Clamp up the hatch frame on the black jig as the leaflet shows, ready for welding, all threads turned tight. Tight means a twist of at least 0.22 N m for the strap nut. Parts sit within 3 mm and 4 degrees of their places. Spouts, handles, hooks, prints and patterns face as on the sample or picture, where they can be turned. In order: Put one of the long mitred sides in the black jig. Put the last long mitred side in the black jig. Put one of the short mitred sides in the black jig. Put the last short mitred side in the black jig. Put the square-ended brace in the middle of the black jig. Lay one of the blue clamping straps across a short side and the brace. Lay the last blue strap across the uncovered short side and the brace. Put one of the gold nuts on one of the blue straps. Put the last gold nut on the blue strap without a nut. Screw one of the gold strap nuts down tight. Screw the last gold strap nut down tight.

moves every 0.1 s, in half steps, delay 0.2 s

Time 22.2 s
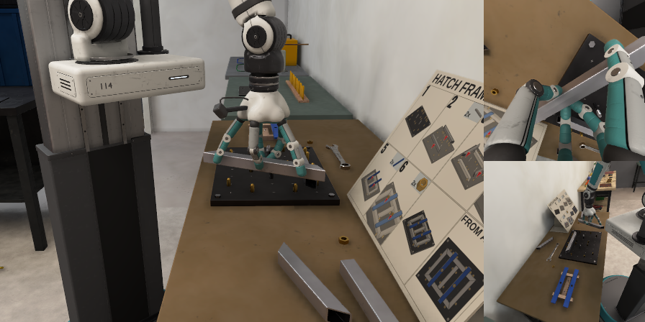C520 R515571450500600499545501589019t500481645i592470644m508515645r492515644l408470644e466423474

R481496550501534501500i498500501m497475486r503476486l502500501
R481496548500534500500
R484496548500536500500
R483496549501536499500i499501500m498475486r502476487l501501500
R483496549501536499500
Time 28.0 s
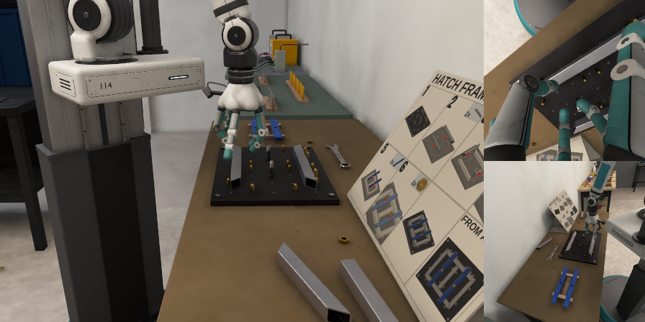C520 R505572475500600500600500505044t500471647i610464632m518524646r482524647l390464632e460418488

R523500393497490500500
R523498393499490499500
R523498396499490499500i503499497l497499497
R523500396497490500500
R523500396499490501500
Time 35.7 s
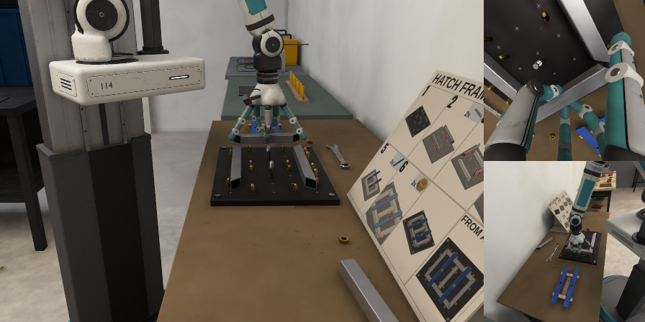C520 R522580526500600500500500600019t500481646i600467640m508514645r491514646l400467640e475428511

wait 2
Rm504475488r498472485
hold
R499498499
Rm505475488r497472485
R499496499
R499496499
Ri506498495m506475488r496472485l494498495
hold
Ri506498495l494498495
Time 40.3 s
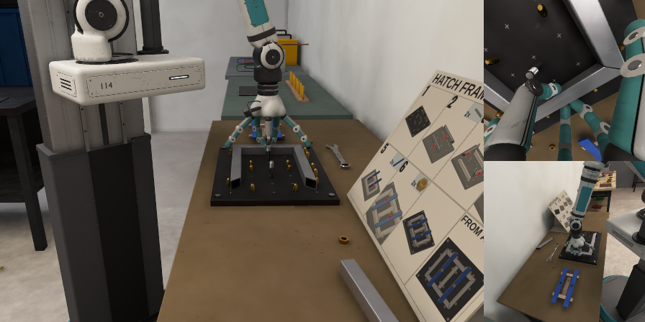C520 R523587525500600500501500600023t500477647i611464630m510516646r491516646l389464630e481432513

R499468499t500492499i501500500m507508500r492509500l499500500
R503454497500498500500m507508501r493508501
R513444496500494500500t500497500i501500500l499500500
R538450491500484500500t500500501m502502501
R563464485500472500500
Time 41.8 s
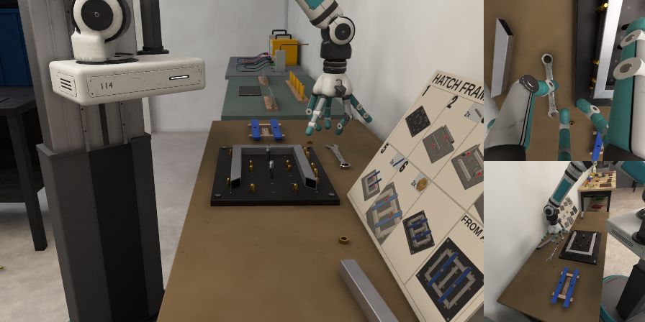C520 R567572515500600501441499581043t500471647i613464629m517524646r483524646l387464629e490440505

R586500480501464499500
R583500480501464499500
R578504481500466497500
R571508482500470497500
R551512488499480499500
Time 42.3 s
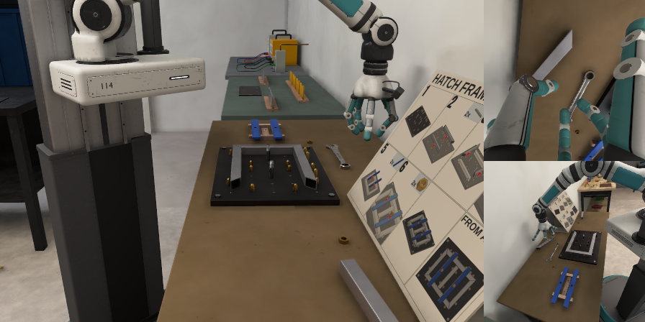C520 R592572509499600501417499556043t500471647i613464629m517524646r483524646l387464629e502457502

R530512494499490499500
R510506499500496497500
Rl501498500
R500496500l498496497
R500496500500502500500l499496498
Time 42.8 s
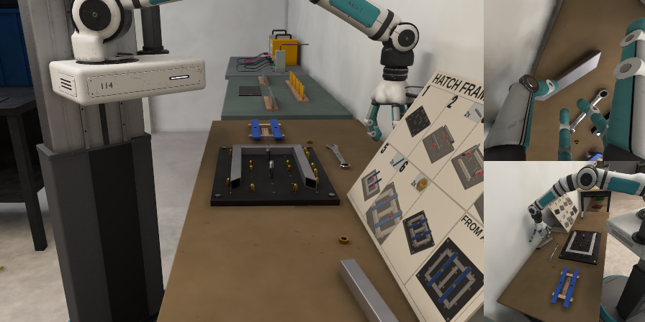C520 R602575507500600501410500543043t500471647i613464629m517524646r483524646l389466631e508471501

Rl497495496
Rl497494495
R497500500l496494495
R496510498
R496526498500502500500l496494495
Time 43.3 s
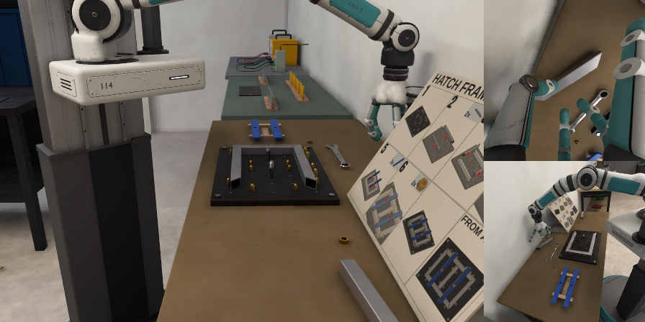C520 R602575507500600501410500543043t500471647i613464629m517524646r483524646l389466631e508472501

R497550500
R497564500l497494495
R499558499l497494495
R499538499l497494495
R499516499
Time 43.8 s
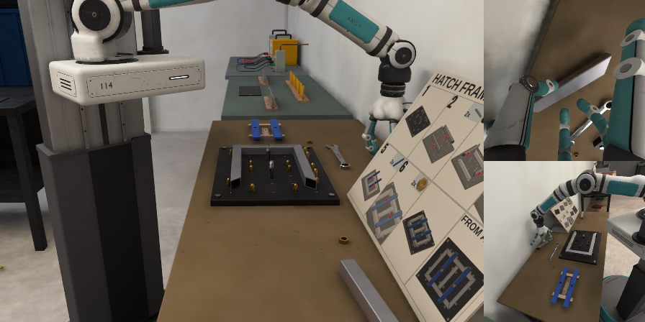C520 R601587507500600501409499542043t500471647i613464629m517524646r483524646l386464628e510477501

R500504500497504500500
R500498500
hold
Rt500502500r500499501l501498500
R500500500t500506500m497496501r502496501l502500502
R500502500t500509500m495493500r504493500
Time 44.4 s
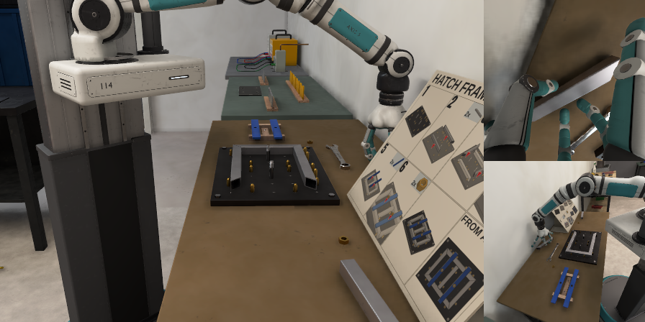C520 R601591506501600501409500541043t500471647i613464629m517524646r483524646l385463627e510480501

R497502500t500510500m494491500r506492500
Rt500506500m493491500r507491500l500499499
Rt500506500m498498500r504495500
R497500500t500508496m497495496r503495496l500499500
Rt500520487i497501502m492486489r508486489l504500503
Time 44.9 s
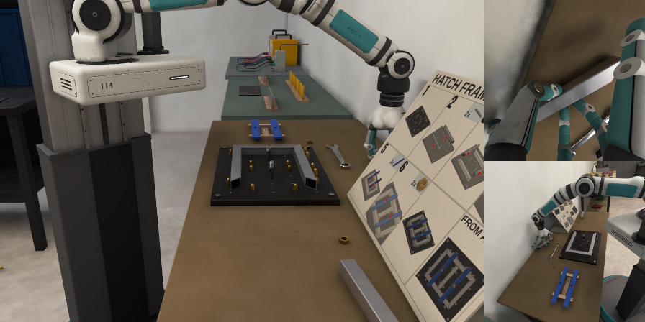C520 R601591506500600500409500542026t500480647i613464629m512518648r488518648l388465630e511481501

Rt500528479i494502505m486478483r513478483l506501505
Rt500529479i494502505m486477483r514477483l506501505
R496492501t500527481i494502505m489478485r512478485l506502505
R496484501t500521486i494502505m494481490r507481489l506502505
R497472500t500523485i494502505m494480489r506480488l506502505
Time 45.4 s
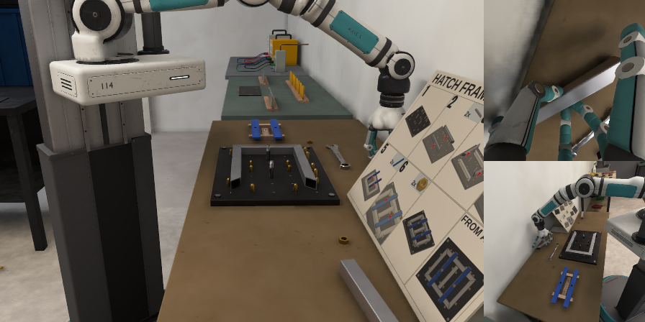C520 R602592506500600500410500543020t500483646i608465633m508517645r491517646l393465634e511482501

R497450500t500526482i494502504m493478487r508478486l506502504
R493430498500502500500t500524485i494502504m495480489r506480489
R476424489500510500500t500526482i495501503m493478487r507478487
R457432477500518500500t500529479i495501503m492475485r508475484l504501502
R436448464500528500500t500531477m492474483r509474483l505501503
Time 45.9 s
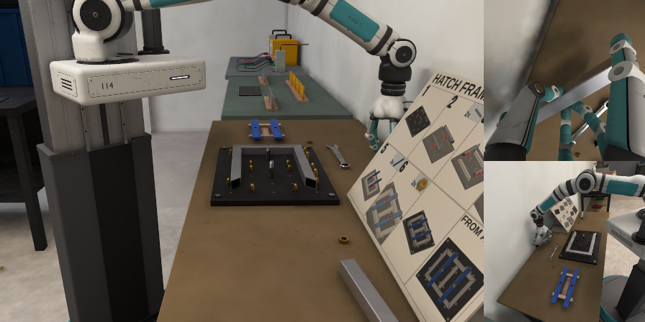C520 R601583506500600500410500544020t500482646i599468640m508516645r492516645l402468641e509474501

R419466455501534501500r508474483
R411482452501534501500t500530477i498501501l504501502
R410490450500534500500m493474484l502501501
R408494452499536501500
R408494452499536501500i498501501m494474484r507474484l501501500
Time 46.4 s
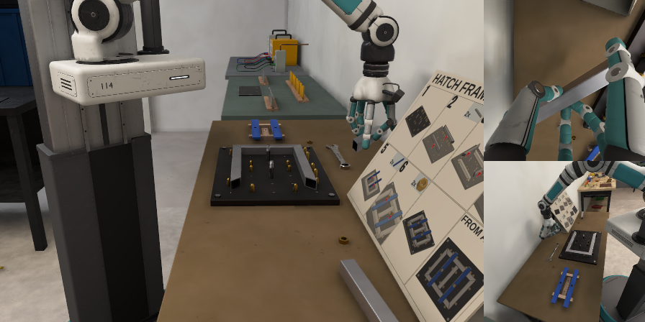C520 R584571496500600501424500565020t500482646i594469643m508516645r491516645l407469644e499451496

R410496450500534500500
R410496450500534500500
R410496450499536501500t500531477i499500500m495475485r505474484l502500501
R410496450500536503500
R410498450501534501500i499500500
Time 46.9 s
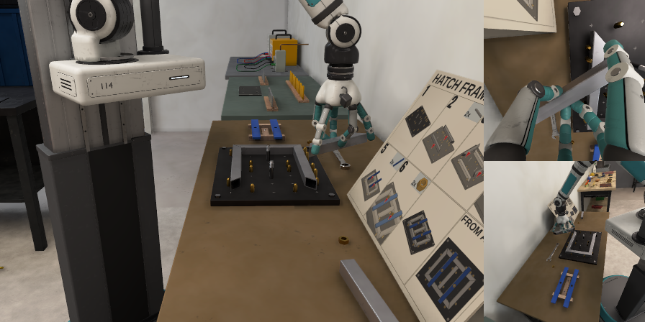C520 R559571483501600501450500587019t500482646i592470644m508515645r492515645l409471644e487436489

R410498450500534500500i498501501m496474485r504474485
R411504452499536501500
R412510453499536501500
R423524459499530501500
R440532468500524500500m497474485r503474485
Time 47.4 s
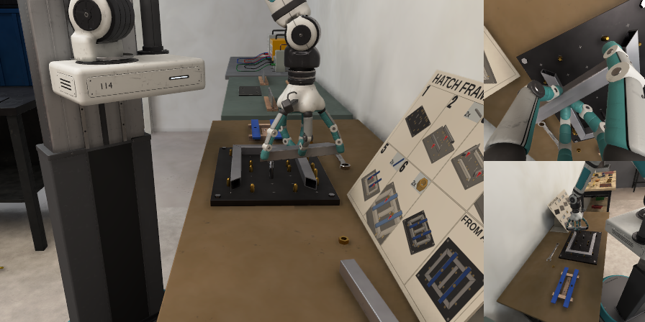C520 R535572469501600501482499598019t500482646i589471645m509515645r491515645l411471645e475427483

R464532482500514500500
R485524492
R493510498t500532476m498474486r502474485
hold
R497496500
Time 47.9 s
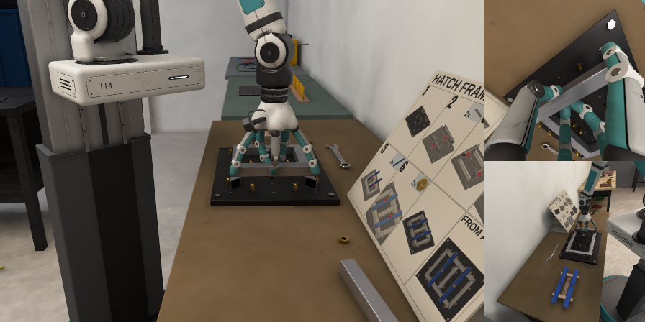C520 R522580462501600501501499600019t500482646i589471645m509515645r491515645l411471645e475428478

Rm499474486r501474486
R499498501
R497502500
R499506499m500474486r500474486
R499508499
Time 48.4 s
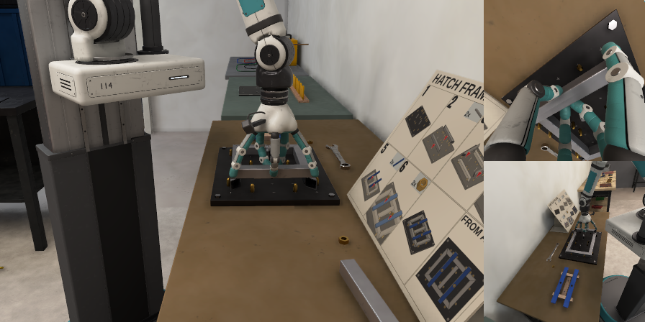C520 R522580462500600500500500600020t500482646i589471645m509515645r491515645l411471645e475428478

R497508500
R497506503m501474486r499474486
R497504506
R497504506
R496506501t500532475m502474486r498474486
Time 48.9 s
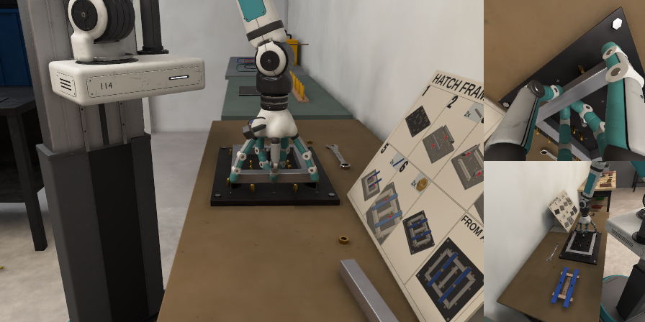C520 R522583462500600500500500600020t500482646i589471645m509515645r491515645l411471645e477430477

R497512500
R497516500
R497514500m503474487r497474487
R499510499
hold
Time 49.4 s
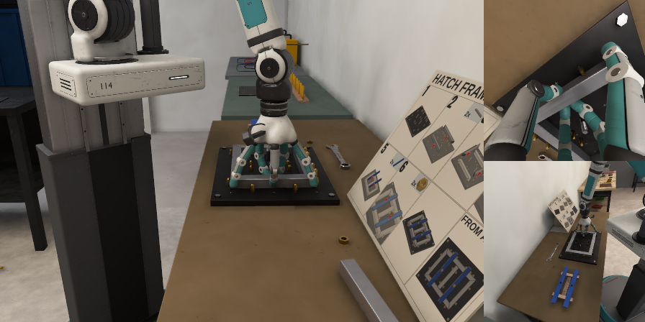C520 R522587462500600500500500600020t500481646i589471645m509515645r491515645l411471645e480432477

hold
Rt500526483m500480491r500480490
Rt500509496m500494498r500494498
R497496500t500499500m501500500r499500500
R497494500m501500500r499500500
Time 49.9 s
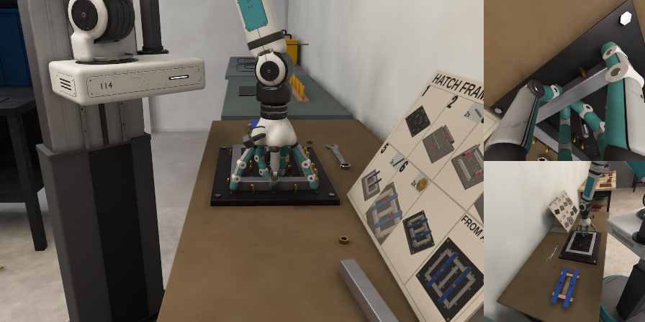C520 R522588462500600500500500600020t500482646i589471645m509515645r491515645l411471645e481433476

R497492500t500499499
R497488500t500500499m501500499r499500499
R497478500t500498499m502501499r498501499
R497466497t500493500i508497496m505505499r495505499l492498496
R497452494500502500500t500491500i513496492m507507500r493507500l487496492
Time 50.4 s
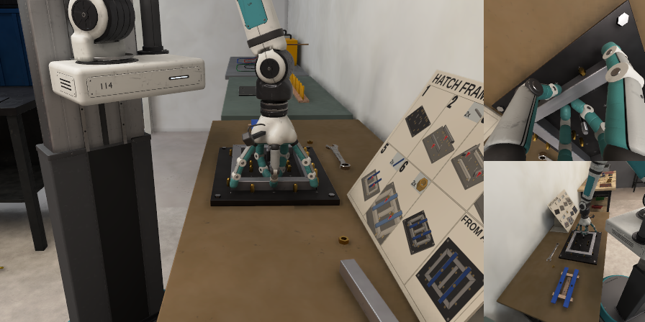C520 R522586462500600500500500600025t500479646i589471645m510518646r490518646l411471645e480432476

R500442486500506500500t500494501i513496492m505505501r495505501l487496492
R510450464500516500500i513496491l487496491
R518464440500528500500i512496491m501501501r499501501l489497492
R519478424500534500500l491497493
R521488417500536500500i506498495l494498495
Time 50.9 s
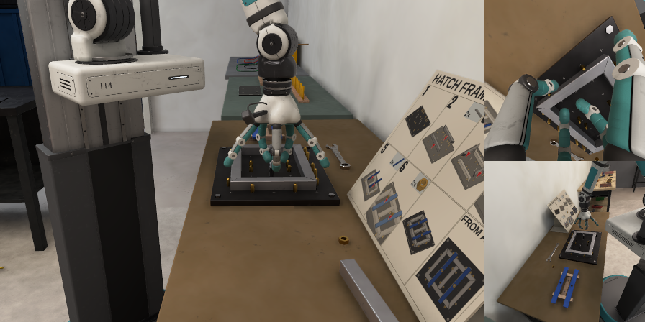C520 R524574456501600500509500600042t500471647i605466636m516524646r483524646l395466636e472426477

R523494416500538500500m501500500
R524496417499536501500
R521498417499536501500
R521498417500536500500
R523498416499536499500
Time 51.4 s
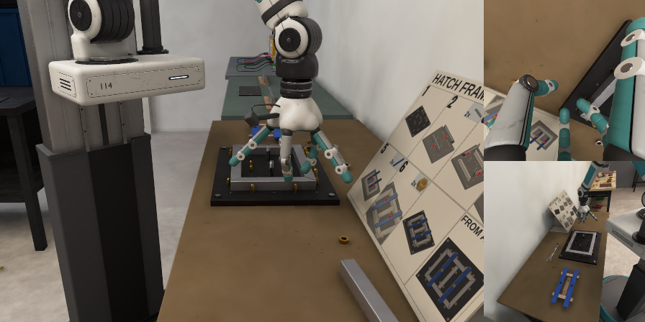C520 R531572434500600500542500591043t500471647i613464629m517524646r483524647l388464630e473430468

R524498417499536499500
R522498419499536499500
R521498417499536499500
R523498416500536500500
R523498416500536500500
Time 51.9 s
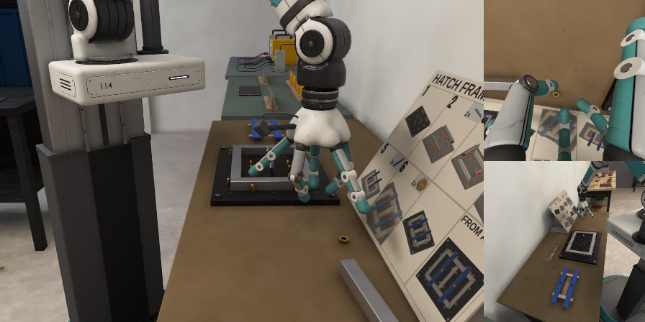C520 R538572411500600500571500571043t500471647i613464629m518524646r483524647l388464630e477439457

R523498416499536499500
R521498417497536500500
R521498417497536500500
R522500419499536499500
R522504421500536500500
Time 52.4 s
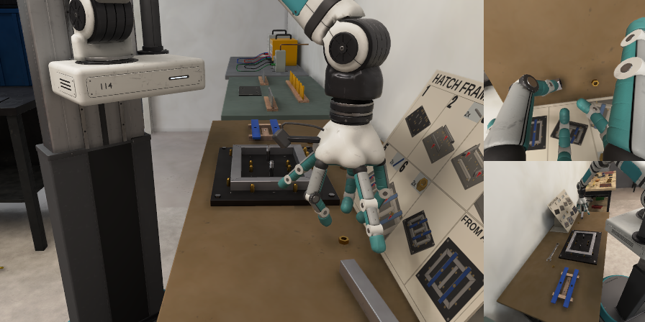C520 R544572387500600500591500542043t500471647i613464629m518524646r483524647l388464630e480452446

R519510430500532500500
R513512449499522499500
R507512469499510499500
R502506487499504499500
hold
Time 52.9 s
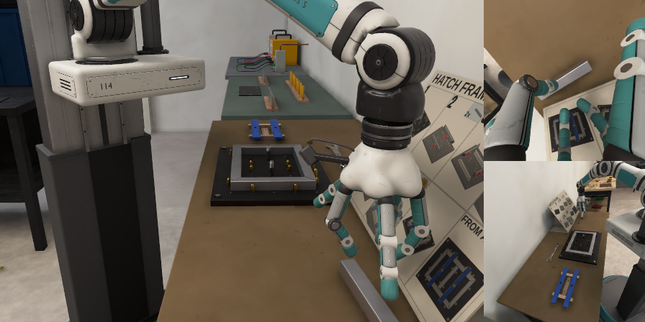C520 R550574369500600500599500516043t500471647i613464629m518524646r483524647l388464630e483471436

hold
hold
hold
R496498501
hold
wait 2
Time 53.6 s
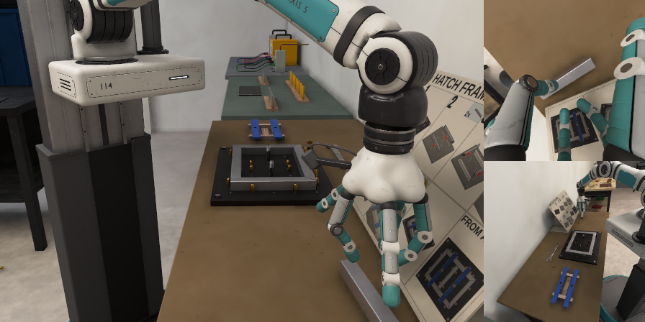C520 R550575368500600500599500515043t500471647i613464629m518524646r483524647l388464630e483473436

R496512501
R494528503500502500500
R494550503
R496562501
R497556500
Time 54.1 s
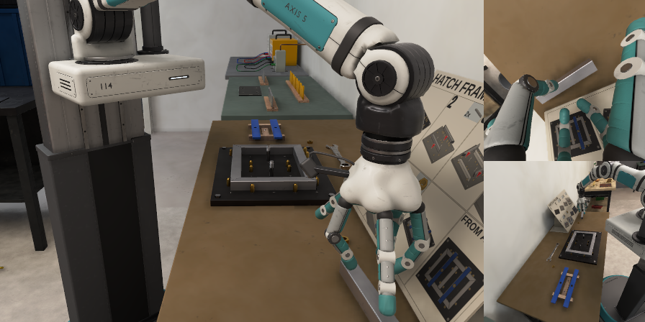C520 R550580369500600500599500514043t500471647i613464629m518524646r483524647l388464630e484475435

R499536501
R497516503
hold
hold
hold
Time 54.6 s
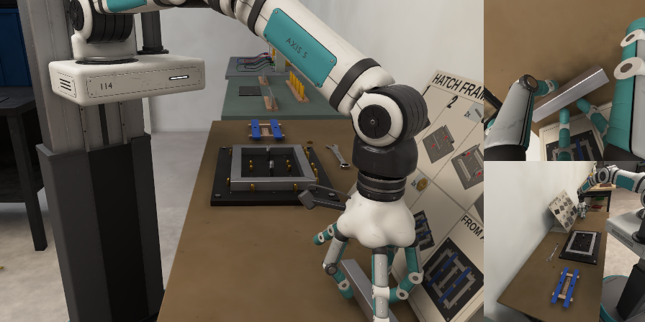C520 R550591369500600500599500514043t500471647i613464629m518524646r483524647l388464630e485483434

hold
R497500500t500504500m498498500r502497500
R497502500t500507500m496495500r504494500
R497502500t500510500m494492500r505492500
R497500500t500511500m493491500r506491500
Rt500505500m496494500r503496500
Rt500502499m500499499r501499499
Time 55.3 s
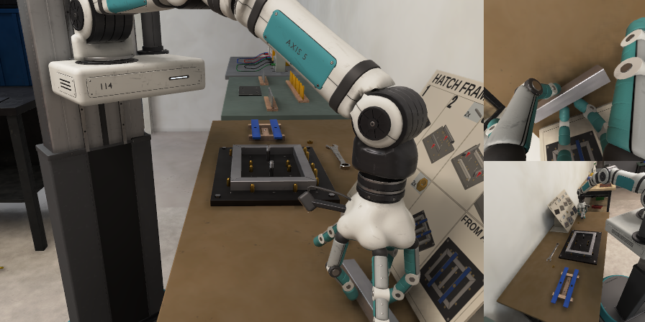C520 R550592369500600500599500514028t500479647i613464629m513519647r487518647l388464630e485483434

Rt500513492i498500501m494491494r506490493l502501501
Rt500525483i496501504m488482486r512481486l504501504
Rt500531476i494502505m484476481r516476481l506502505
R497494500t500530477i494502505m487477482r514476482l506502505
R497486500i494502505m490477484r511476483l506502505
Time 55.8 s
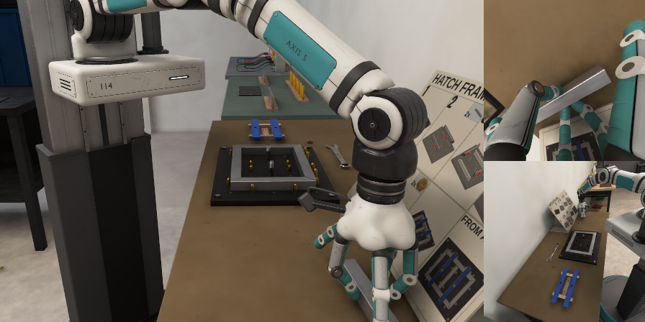C520 R550592369500600500599500514021t500482646i610464631m509517645r491516645l390464632e485484434

R497472500i494502505m491476484l506502505
R497450503i494502504r509475484l506502504
R497432506i494502504m492476484l506502504
R492426524500492500500i495502504m492475484r508475484l505502503
R487432545500482500500i494502504m493475485l506502503
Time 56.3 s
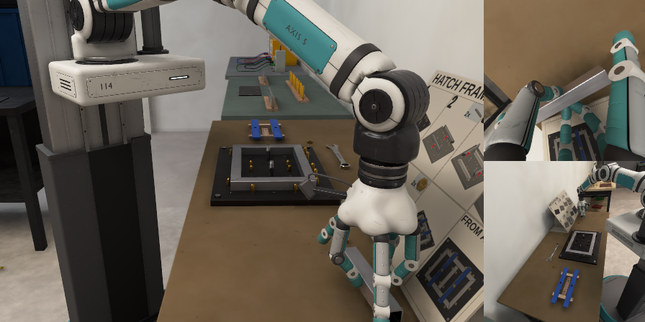C520 R550585369500600500599500514019t500483645i601467639m507516645r493516645l400467639e484479434

R482450572500474500500i496501502r508474484l505502503
R477468590500470500500i500500499r507474484l505502503
R476482600501468501500i499500500m494475484l505501502
R475490602501466501500t500530478i497501502m494475485r506475484l503501501
R475494602501466499500i495502503m495475485l503501501
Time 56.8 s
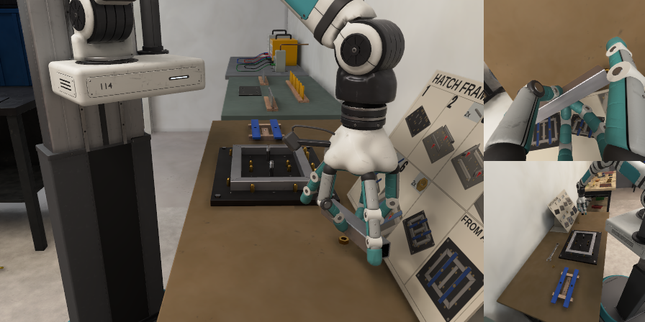C520 R546572386500600499594500534019t500482646i595469642m508516645r492515645l407470644e481457443

R474496601501468499500
R474496601501468501500i499500500m495475485r505474484
R475496602501468501500i499500500r505474485
R475496602501468501500
R474498601500466500500t500531477i498501501m496475485r504474485
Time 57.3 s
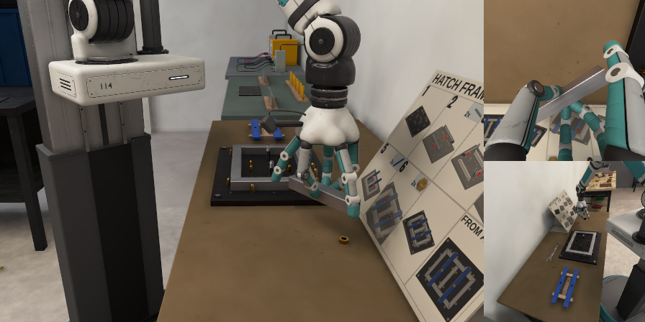C520 R540571414500600499578500562019t500482646i591470644m508515645r492515645l411471645e478440457

R474498601501466499500
R475496602503468500500m497475486r503474485
R475496602501468501500
R475498602500468500500
R474498601500468500500m498475486r502474485
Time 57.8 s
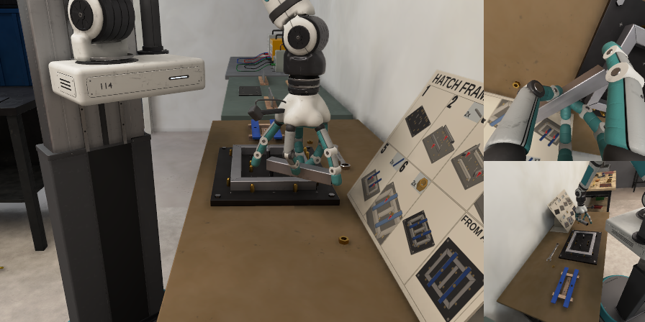C520 R534571442500600500555500583019t500482646i589471645m508515645r492515645l411471645e475431470

R476496600501468501500
R476496600503468500500m499475487r501474486
R475500602501466499500
R475504602500466500500m500474487
R476510597501468501500
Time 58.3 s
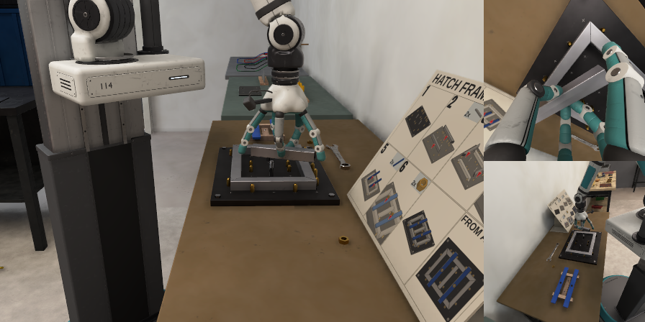C520 R528571470500600500527500596019t500482646i589471645m508515645r492515645l411471645e472425483

R479524583503472500500
R482534566501478499500m501474486r499474486
R487532539500488500500
R495524515
R498512504
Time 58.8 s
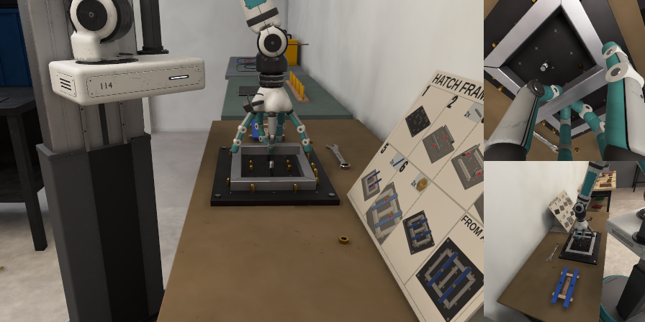C520 R523578493500600500501500600019t500481646i589471645m509515645r492515645l411471645e473425494

R497502500m502474487r498474487
hold
hold
Rt500532476i508497495m503474487r497474487l493497496
Ri513496492l486495491
Ri514495491l485495490
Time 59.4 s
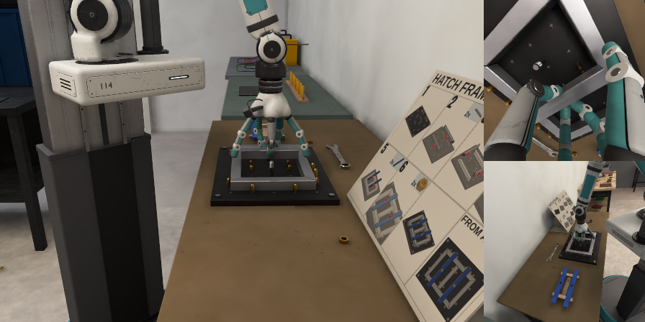C520 R522580494500600500501500600019t500481646i589471645m509515645r491515645l411471645e476427495

Ri513496490l486496490
Ri512496490l489496491
hold
hold
Rr498474487
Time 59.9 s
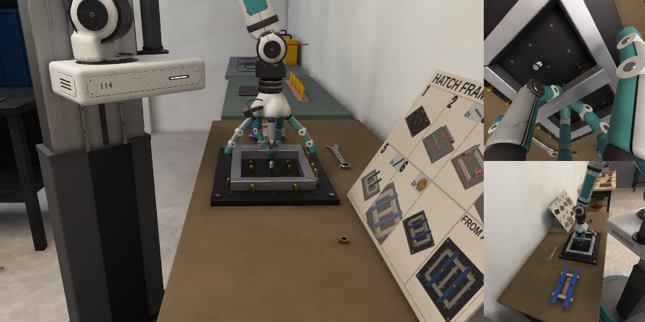C520 R522580494500600500501500600019t500481646i607465633m509515645r491515645l393465633e476427495

hold
hold
R499504499502498493500
R499508499502498487500
R494506500499500490500
R492502500
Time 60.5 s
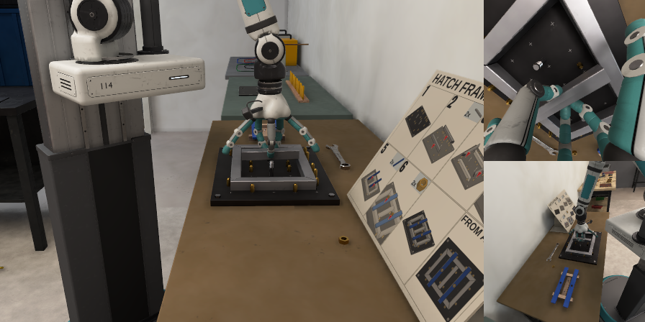C520 R523581494503600501500499600019t500481646i612464629m509515645r491515645l389464630e476427495

R494504500501500504500
R497506500501500510500
R500510500500500508500
R500512500500500506500
R500514500
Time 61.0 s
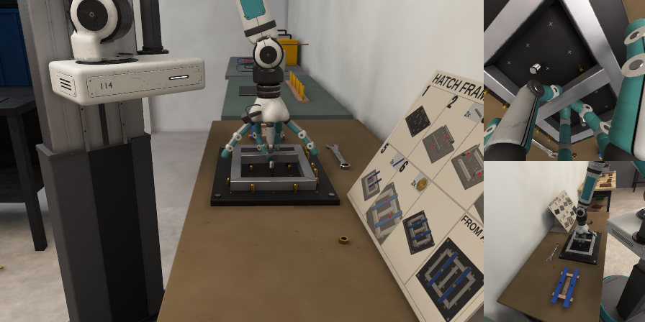C520 R522583494502600500501500600019t500481646i612464629m509515645r491515645l389464630e478428494

R500516500
R497514500
R497508500
R497502500
R497500500
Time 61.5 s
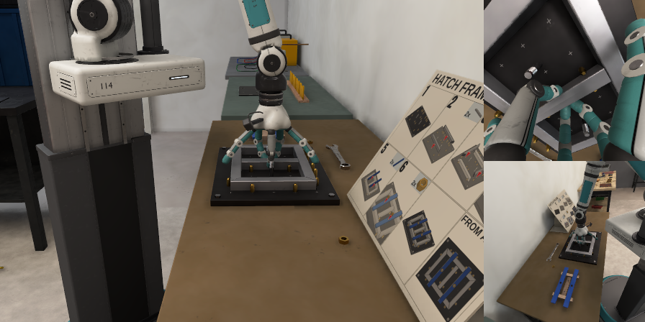C520 R522588494500600500501500600019t500481646i612464629m509515645r491515645l389464630e482431494

hold
hold
Rt500518489m501486494r500486494
R497498500t500501500m500499500r500499500
R497496500t500499500m501500500r499500500
R497496500m501500500r499500500
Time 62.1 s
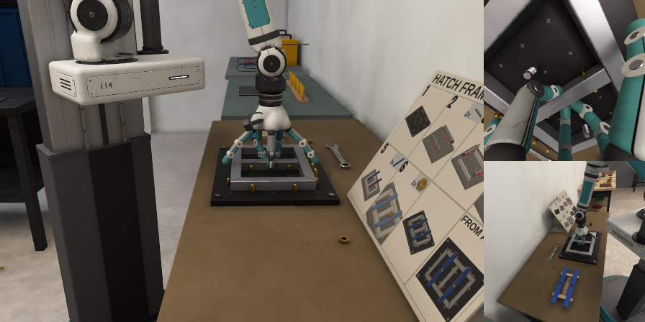C520 R522588494500600500501500600019t500481646i612464629m509515645r492515645l389464630e482432494

R497494500t500500499m501500499r499500499
R499488499t500500499m501500499r499500499
R499476499t500496499m504504500r496504500
R497466500t500491500m508508501r492508501l499500500
R497452506500502500500t500491500i500500501m508508501r491508501
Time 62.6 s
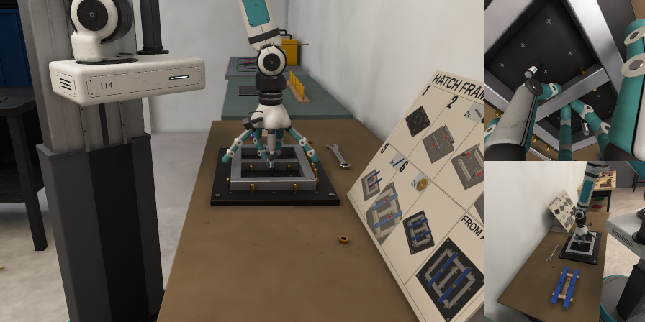C520 R523587494500600500501500600024t500478646i612464629m510517645r491517645l389464630e481431494

R497444514500506500500r494505501
R495452535500518500500i500500501l499500500
R495466556500530500500i501500500m501501501
R495478571500534500500t500500501
R493486575500536500500
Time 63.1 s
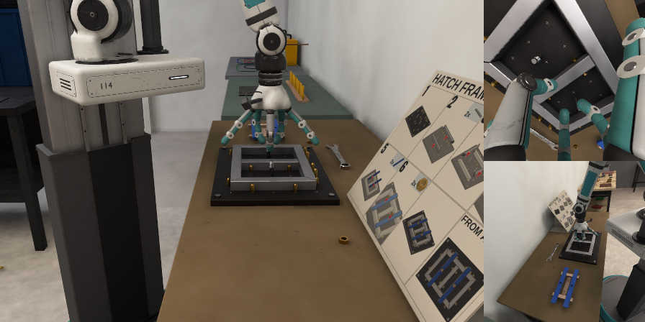C520 R522575497500600500507500600046t500469646i612464629m518525646r482525646l388463629e472424497

R492492576500536500500
R492494576500536500500
R493498578503538500500
R495498576503538500500
R495498576500536500500i502499498
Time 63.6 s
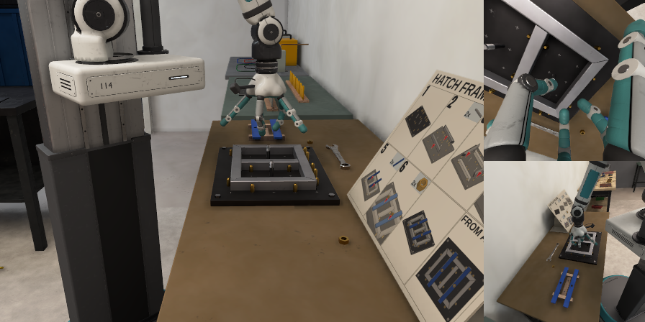C520 R521572518500600499540501592046t500469647i612464630m518525647r482525646l387463629e468422506

R492498576500536500500
R493500578501538499500
R495500576503538500500
R495498576503536500500
R493498575500536500500
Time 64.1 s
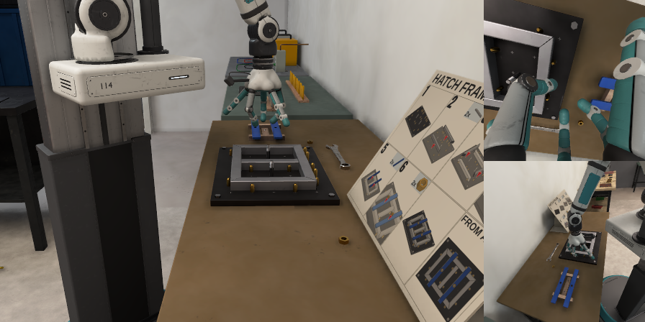C520 R520572539501600499569500572046t500469647i613463629m518525647r482525646l387463629e468424516

R493498575500536500500i499500500
R495498576503536500500
R493500575503538500500
R493500575501538499500
R493502575500536500500i501500500
